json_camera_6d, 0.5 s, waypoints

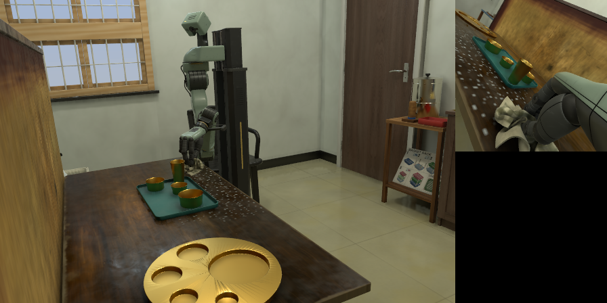R -165 42 1547, -14 99 -6, -51 -12 -85, 3, tips 19 41 149, 32 61 151, 11 65 150, -13 52 67. Base. Camera 1185, -5 -97 -25
{"arm": {"position": [-0.165, 0.042, 1.547], "rotation": [0.846, 0.093, -0.525, -0.513, -0.124, -0.849], "gripper": 0.003, "thumb": [0.019, 0.041, 0.149], "index": [0.032, 0.061, 0.151], "middle": [0.011, 0.065, 0.150], "ring": [-0.013, 0.052, 0.067]}, "base": [0.000, 0.000, 0.000]}

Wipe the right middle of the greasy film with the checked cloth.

{"arm": {"position": [-0.126, 0.073, 1.483], "rotation": [0.861, 0.087, -0.500, -0.482, -0.169, -0.860], "gripper": 0.000, "thumb": [0.024, 0.079, 0.133], "index": [0.025, 0.042, 0.142], "middle": [0.007, 0.049, 0.141], "ring": [-0.013, 0.052, 0.068]}, "base": [0.000, 0.000, 0.001]}
